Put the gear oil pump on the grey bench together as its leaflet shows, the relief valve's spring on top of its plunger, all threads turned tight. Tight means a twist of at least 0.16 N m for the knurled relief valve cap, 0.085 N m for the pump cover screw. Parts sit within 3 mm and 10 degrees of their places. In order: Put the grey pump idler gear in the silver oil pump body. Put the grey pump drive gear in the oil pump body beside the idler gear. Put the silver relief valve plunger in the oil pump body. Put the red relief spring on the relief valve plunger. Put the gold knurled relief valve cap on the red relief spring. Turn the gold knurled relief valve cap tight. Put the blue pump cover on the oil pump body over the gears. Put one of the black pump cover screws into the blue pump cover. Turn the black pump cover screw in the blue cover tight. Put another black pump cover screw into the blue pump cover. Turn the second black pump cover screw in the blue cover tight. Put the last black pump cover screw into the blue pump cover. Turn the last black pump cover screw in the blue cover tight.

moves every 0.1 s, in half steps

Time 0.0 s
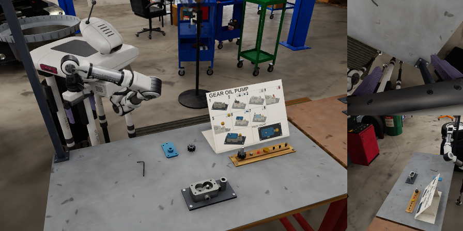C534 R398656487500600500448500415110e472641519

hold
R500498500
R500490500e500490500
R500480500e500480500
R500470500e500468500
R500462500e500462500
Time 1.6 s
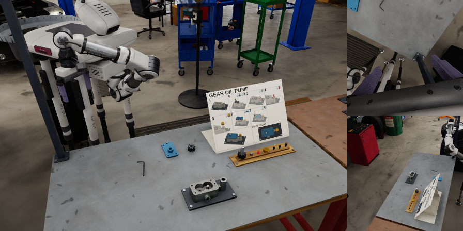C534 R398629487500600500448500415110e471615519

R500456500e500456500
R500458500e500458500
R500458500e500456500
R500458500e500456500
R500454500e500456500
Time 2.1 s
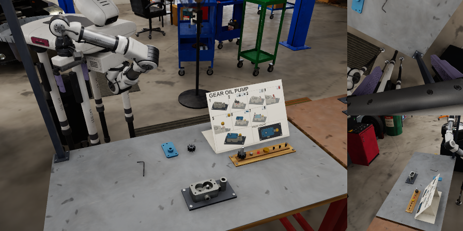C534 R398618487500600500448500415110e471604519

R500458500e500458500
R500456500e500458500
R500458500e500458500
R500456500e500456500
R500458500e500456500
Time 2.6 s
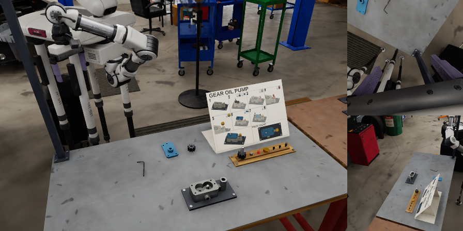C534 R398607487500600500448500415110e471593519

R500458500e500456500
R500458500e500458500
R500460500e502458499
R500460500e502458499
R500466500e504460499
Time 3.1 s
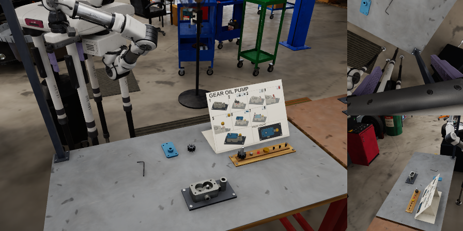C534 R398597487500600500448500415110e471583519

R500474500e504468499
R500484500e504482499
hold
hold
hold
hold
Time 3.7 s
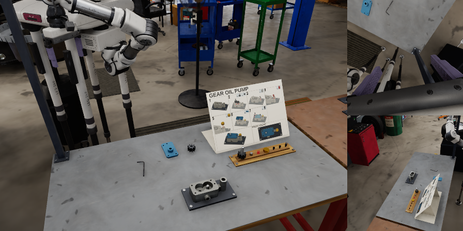C534 R398593487500600500448500414110e472578519

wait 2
B501502498
B503506496
B504510493
B506514491
B507517488
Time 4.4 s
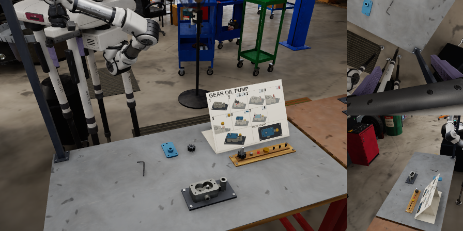C534 R399593489500600500447500415110e473578519

R500500500 B509520486
B511524483
B512527481
B514530479
B515532478
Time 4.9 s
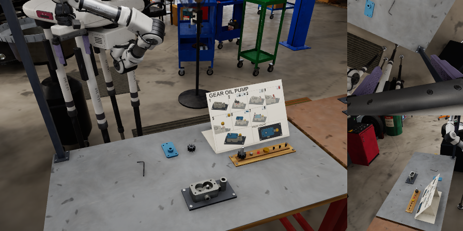C534 R404593495500600500442500419110e479578521

B516535476
B517538473
B518540472
B520542470
B520544470
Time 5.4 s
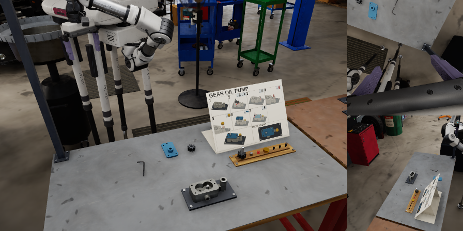C534 R411593504500600500435500424110e488578523

B521545468
B521546467
B522547466
B523548466
B523549466
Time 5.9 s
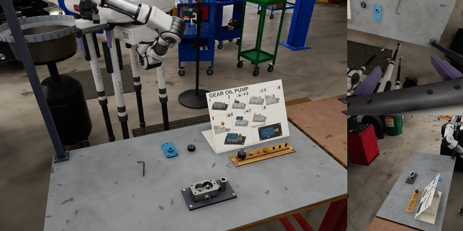C534 R421593513500600500426500432110e500578523

B523549466
B522548466
B522547467
B522547467
B522547467
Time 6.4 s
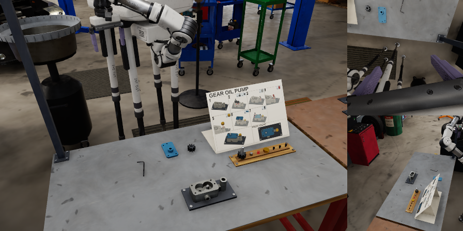C534 R432593522500600500419500441110e512578523

B521545468
B520543469
B519542471
B519540472
B518538474
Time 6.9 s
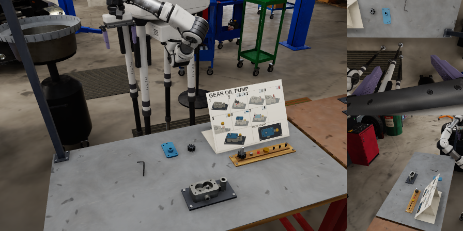C534 R443593529500600500413500450110e523578521

B516535475
B514532477
B513529479
B512526482
B511524484
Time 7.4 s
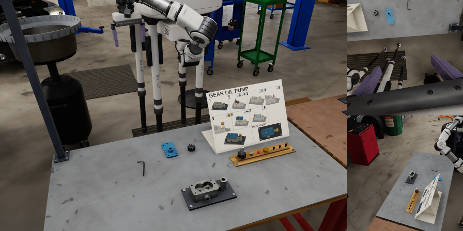C534 R452593533500600500410500457110e531578519

B509520486
B507517488
B505513491
B504509494
B503505496
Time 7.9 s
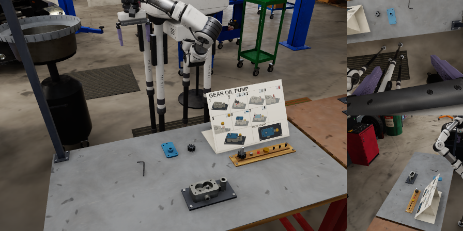C534 R456593535500600500408500461110e534578518

hold
hold
hold
hold
hold
R499502498
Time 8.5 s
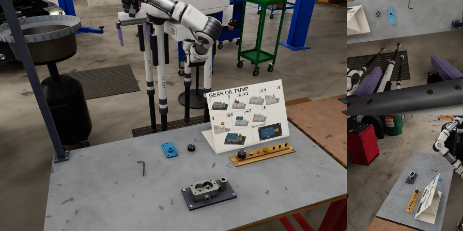C534 R457593535500600500408500461110e535578518

R499510490500492500500
R499530473498478501500
R498558449496460499500
R503590422494442500500
R513620399494426500500
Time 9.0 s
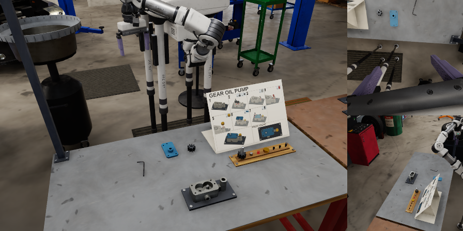C534 R456604526501600497420499440110e539580517

R534646383492414500500e568528498
R559668376490406501500e580530503
R587686378488400501500e589534508
R611700392490400503500e595540513
R631706418493402504500e598540523
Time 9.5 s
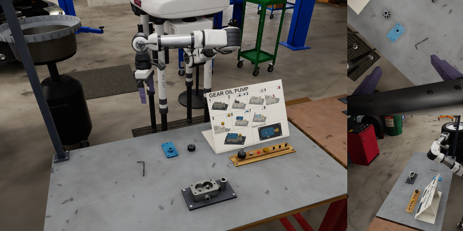C534 R472646496505600492489493401110e558589517

R642700450495406505500e597542529
R643688485498412507500e593540536
R633670515500422508500e586538541
R616646536503432510500e576534543
R592618549505442509500e563528541
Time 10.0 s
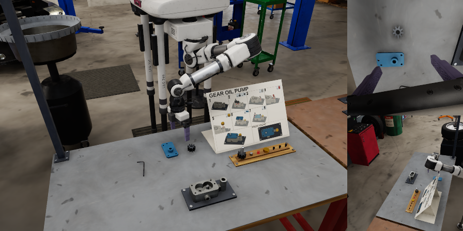C534 R505691493504600495558494419110e581599526

R570590551507452509500e549524534
R547564543506466507500e534518526
R528536527503480503500e521510517
R512516513502492501500e508504506
hold
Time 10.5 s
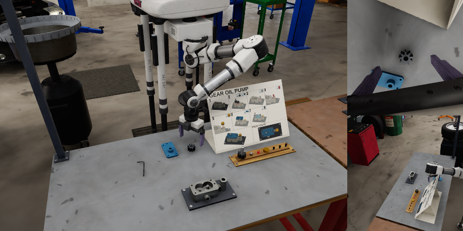C534 R517706501500600500577500437110e589602532

hold
hold
R499514496500500500460e507528496
R498528494498498501460e512552492
R499540496500498500460e511556489
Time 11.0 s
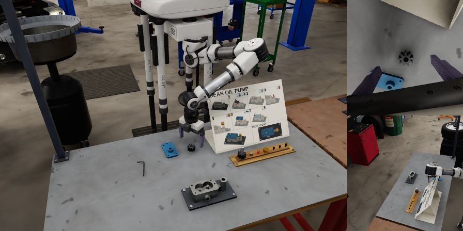C534 R516709501500600500578500437107e590607531

R501540496500500500460
R499534498500500500460
R500526500
R500514500
hold
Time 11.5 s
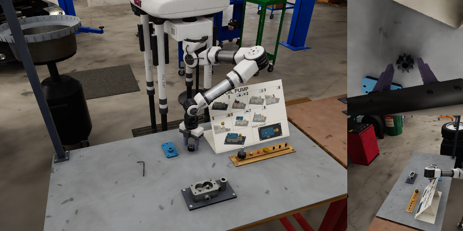C534 R517716500500600500578500437052e590614528

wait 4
R500500500500500500460
R500500500500500500460
R500500500500500500460
R500500500500500500460
R500500500500500500462
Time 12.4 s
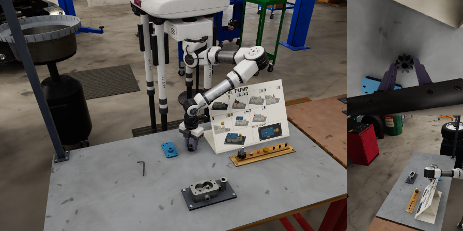C534 R517716500500600500578500437038e590614528

hold
R501490496500498500500
R503470487500494500500
R505456467500486500500
R511452443500476500500
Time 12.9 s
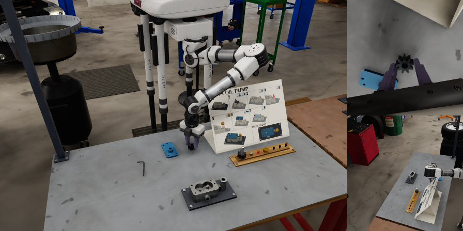C534 R517710496500600500582500443038e591611529

R516458423500466500500
R519464410500462500500
R519468403500460500500
R520472401499460498500
R518474400499462498500
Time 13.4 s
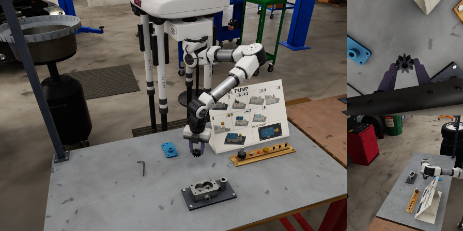C534 R522702473500600500596500473038e587610527

R518476400498462499500
R520476399498460501500
R520476401498460501500
R520478401500460500500
R520482401499462498500
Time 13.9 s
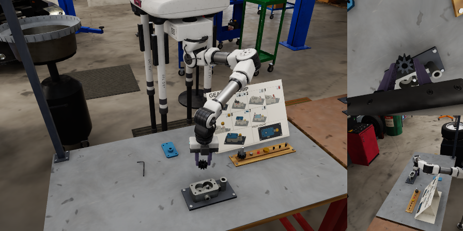C534 R526696448500600500600500506038e579613519

R519490405499462498500
R517498412498466499500
R514510430498474501500
R508522454500484500500
R506524476
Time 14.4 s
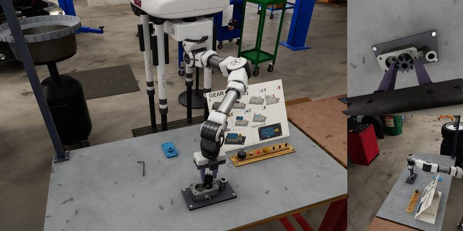C534 R529698430499600501596500529038e568619510

hold
R501502498498500499500
hold
hold
hold
R498504501
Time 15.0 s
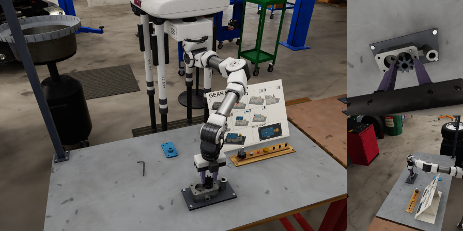C534 R529699430500600500596500529038e567620510

R498508499
R497512497
R499512496
R500512500
R500512500
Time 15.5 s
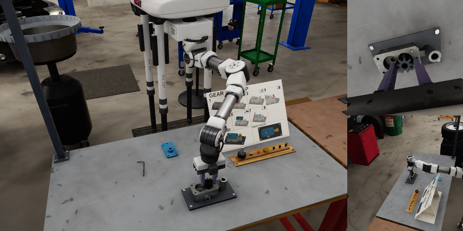C534 R529702429500600500596500529038e566622509

R500512500
R500512500
R500512500
R500512500
R500508500
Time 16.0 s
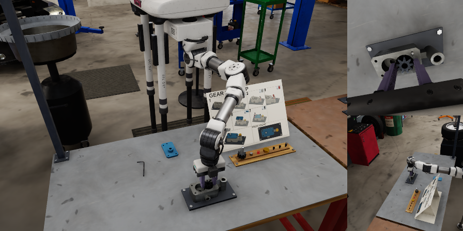C534 R529705429500600500596500529038e566624509

hold
hold
R500500500500500500510
R500500500500500500509
hold
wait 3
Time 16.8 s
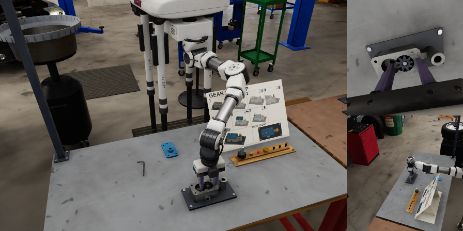C534 R529705429500600500596500529047e566624509

hold
R500486500
R502464501
R508442508
R518430520
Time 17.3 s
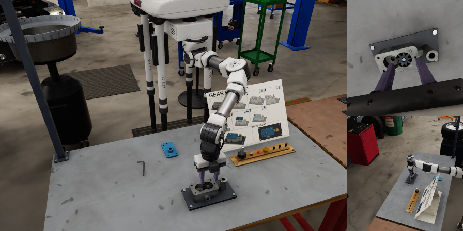C534 R530697430500600499596500529047e567621510

R534434540
R551444558
R564462574
R570476580
R573490584502498501500
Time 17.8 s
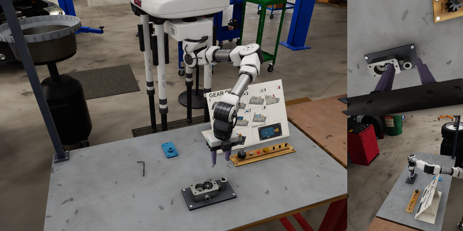C534 R544687446500600499596500529047e583609523

R573498584
R571502584
R571502584
R570504582e561504587
R570506580e557512586
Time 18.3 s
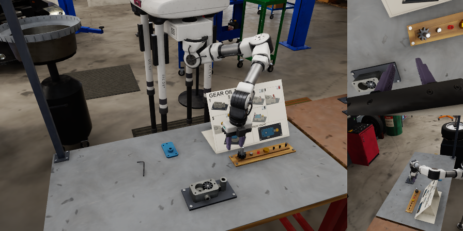C534 R562687467500600500595500530047e599604543

R563510572e547510580
R554512562
R538520548
R527524532
R515520517
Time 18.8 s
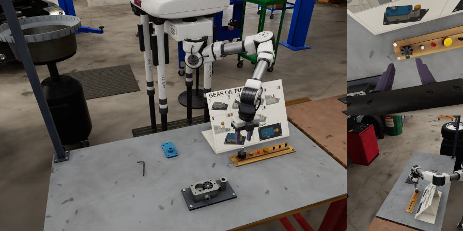C534 R573692479500600500595500530047e607606558

hold
hold
hold
R502518501500500500479
R504536501
R504552501
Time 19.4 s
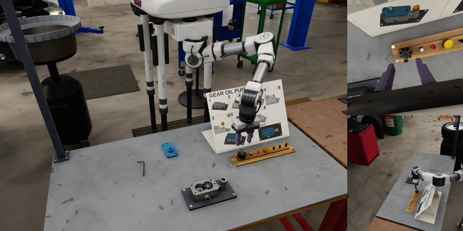C534 R574696480500600500595500530047e608608558

R502552499
R501546502
R500532500
R500516500
R500506500
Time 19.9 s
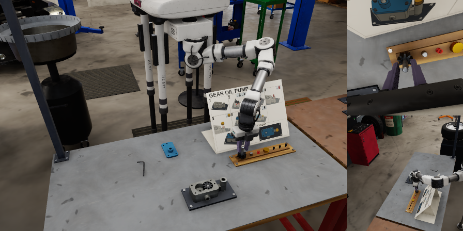C534 R574705480500600500595500530026e609613556

hold
hold
hold
R500500500500500500474
hold
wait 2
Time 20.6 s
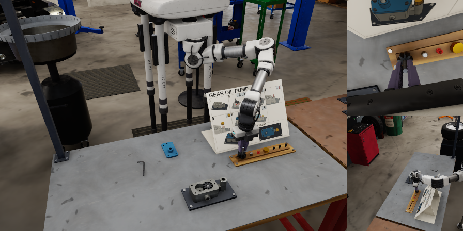C534 R574705480500600500595500530012e609613557

hold
hold
R500486500
R499464498
R499436496
R496412495
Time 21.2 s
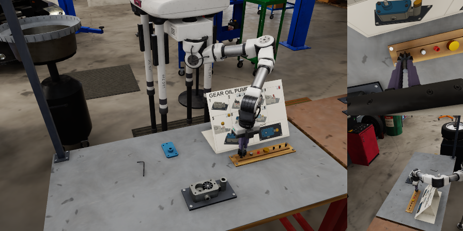C534 R574699480500600500595500530011e608610558

R487398485
R474392474e489478491
R457404456e485494467
R439428438
R425460423
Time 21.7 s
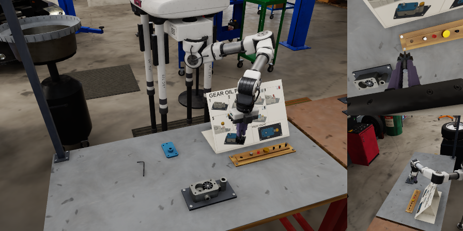C534 R566676472500600500595500530011e604604553

R417490417
R414512416
R416522415
R416524415
R416524413
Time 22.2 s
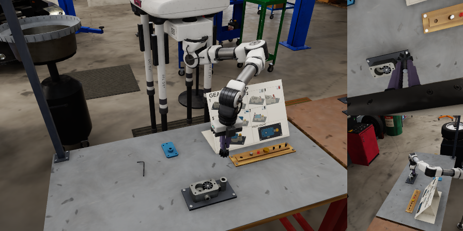C534 R545677451500600501595500530011e589608529

R416526415
R417530417
R425536423
R434540433
R453542451
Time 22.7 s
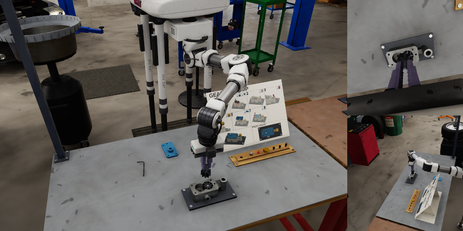C534 R525685432499600501596500530011e568617511

R471542469
R487532485
R496516493
hold
hold
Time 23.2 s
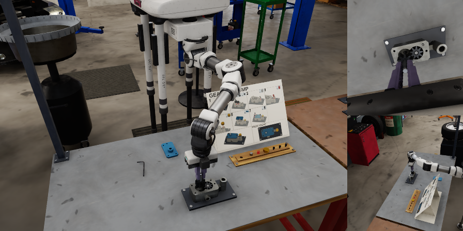C534 R521691427500600500595500530011e562622507

hold
R501502502
R501506502
R501510502
R500510500
R498512501
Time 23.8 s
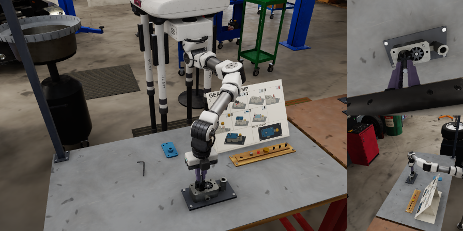C534 R521694427500600500595500530011e562622507

R498512501
R498512501
R500510500
R500510500
R500510500
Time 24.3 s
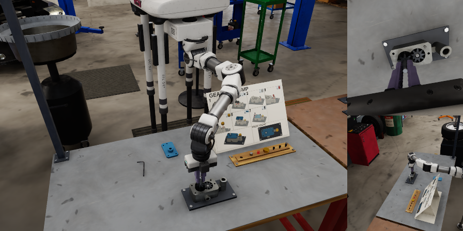C534 R521697427500600500595500530011e562624507

R500512500
R500512500
R501512502
R500510500
R500510500
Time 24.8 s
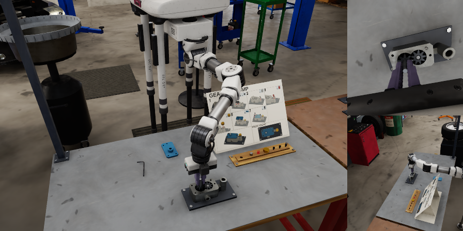C534 R521700427500600500595500530011e562626507

R500512500
R501512502
R500512500
R500508500
hold
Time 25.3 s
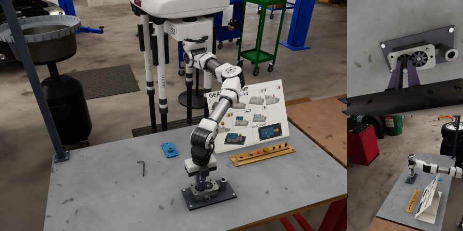C534 R521702427500600500595500530011e561627507

hold
R500500500
hold
hold
hold
R500502500500500500515
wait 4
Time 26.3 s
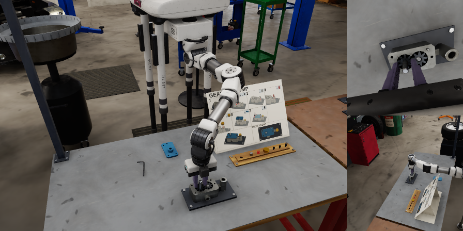C534 R521702427500600500595500530026e562627507

hold
R500496500
R500480500
R501462502
R519450517
R541452536
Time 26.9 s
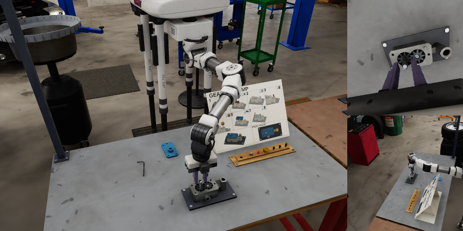C534 R521696429500600500596500530026e563623508

R567470556
R579488569
R588504577
R590508579
R590512579
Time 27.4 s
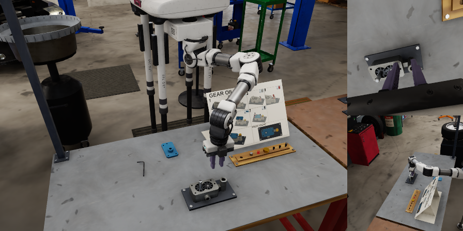C534 R539693443500600499595500530026e585617522

R590512577
R588514577
R588514577
R588514577
R587514575500500500500
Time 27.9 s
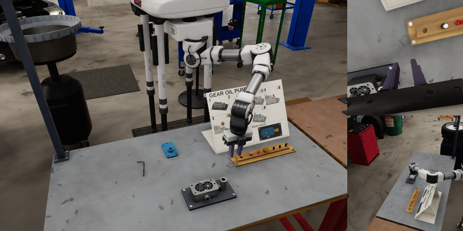C534 R564697464500600500595500530026e602614543

R587516575
R585520574
R576528566
R561534556
R541538536
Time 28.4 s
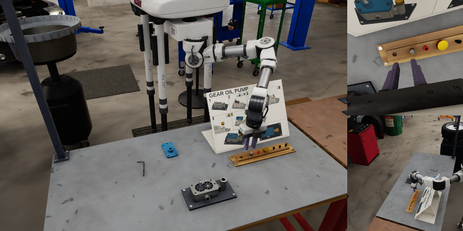C534 R583703481500600499595500530026e611614562

R525536522
R511524509
R505510503
hold
hold
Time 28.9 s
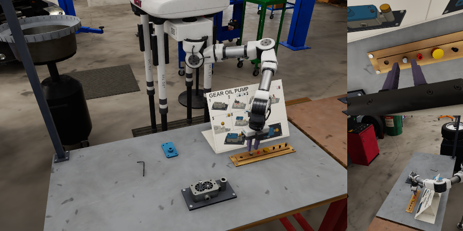C534 R587707484500600500595500530026e612617565

R499516498500500500497
R501530498
R499536498
R500528500
R500516500
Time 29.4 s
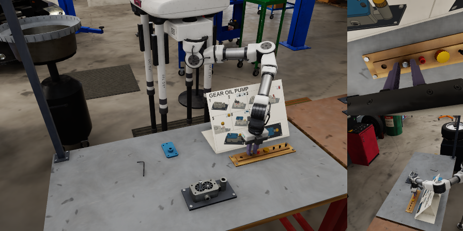C534 R587713483500600500595500530023e612620563

R500506500
hold
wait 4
R500500500500502500492
hold
hold
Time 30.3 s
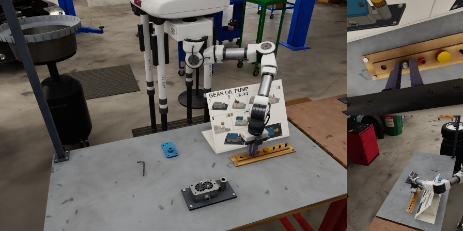C534 R587714483500600500596500529015e612621563

R500500500500500500492
hold
R500500500500500500495
hold
R500500500500500500495
R500488500
